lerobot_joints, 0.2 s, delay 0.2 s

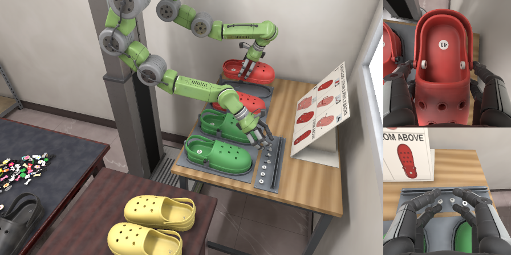R joints -7 -29 62 47 -5 -42 117, 595 -174 91, 72 -7 -69, -3 -100 7, 22, tips 18 -19 147, 18 19 147, -18 19 146, -18 -19 146. L joints 9 -16 70 40 44 -148 -39, 401 312 141, -36 19 -91, -2 98 21, 110, tips 18 56 150, 18 -70 147, -18 -61 149, -18 45 152. Torso joints 801. Base. Camera 615 -1040 898, -28 70 -66, 94 35 -3
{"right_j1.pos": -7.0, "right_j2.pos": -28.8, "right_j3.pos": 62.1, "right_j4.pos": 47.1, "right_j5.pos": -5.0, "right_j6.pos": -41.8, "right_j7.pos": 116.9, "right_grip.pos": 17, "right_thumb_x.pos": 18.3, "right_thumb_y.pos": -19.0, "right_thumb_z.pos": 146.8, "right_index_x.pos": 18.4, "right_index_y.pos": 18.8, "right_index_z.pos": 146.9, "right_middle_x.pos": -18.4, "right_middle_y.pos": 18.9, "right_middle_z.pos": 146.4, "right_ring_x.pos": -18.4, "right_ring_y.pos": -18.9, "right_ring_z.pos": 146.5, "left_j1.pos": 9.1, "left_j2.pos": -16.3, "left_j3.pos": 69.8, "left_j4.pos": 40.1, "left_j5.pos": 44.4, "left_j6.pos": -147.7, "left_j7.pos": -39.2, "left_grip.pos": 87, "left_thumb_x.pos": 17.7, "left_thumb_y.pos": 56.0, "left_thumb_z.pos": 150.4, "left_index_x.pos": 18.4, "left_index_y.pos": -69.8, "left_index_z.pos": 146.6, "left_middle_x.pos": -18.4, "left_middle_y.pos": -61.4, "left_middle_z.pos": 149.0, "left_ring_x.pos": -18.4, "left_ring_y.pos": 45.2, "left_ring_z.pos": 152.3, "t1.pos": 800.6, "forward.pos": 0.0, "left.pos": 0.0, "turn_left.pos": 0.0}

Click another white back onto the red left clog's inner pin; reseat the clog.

{"right_j1.pos": 1.9, "right_j2.pos": -18.4, "right_j3.pos": 57.2, "right_j4.pos": 38.4, "right_j5.pos": 2.3, "right_j6.pos": -41.6, "right_j7.pos": 112.9, "right_grip.pos": 17, "right_thumb_x.pos": 18.3, "right_thumb_y.pos": -18.9, "right_thumb_z.pos": 146.8, "right_index_x.pos": 18.4, "right_index_y.pos": 18.7, "right_index_z.pos": 147.0, "right_middle_x.pos": -18.4, "right_middle_y.pos": 19.0, "right_middle_z.pos": 146.5, "right_ring_x.pos": -18.4, "right_ring_y.pos": -19.0, "right_ring_z.pos": 146.5, "left_j1.pos": 13.5, "left_j2.pos": -16.9, "left_j3.pos": 68.5, "left_j4.pos": 41.0, "left_j5.pos": 46.6, "left_j6.pos": -146.7, "left_j7.pos": -44.4, "left_grip.pos": 75, "left_thumb_x.pos": 18.7, "left_thumb_y.pos": 8.9, "left_thumb_z.pos": 145.4, "left_index_x.pos": 18.4, "left_index_y.pos": 11.2, "left_index_z.pos": 134.6, "left_middle_x.pos": -18.4, "left_middle_y.pos": 14.2, "left_middle_z.pos": 132.9, "left_ring_x.pos": -18.4, "left_ring_y.pos": -18.8, "left_ring_z.pos": 129.3, "t1.pos": 800.7, "forward.pos": -0.1, "left.pos": 0.0, "turn_left.pos": 0.0}
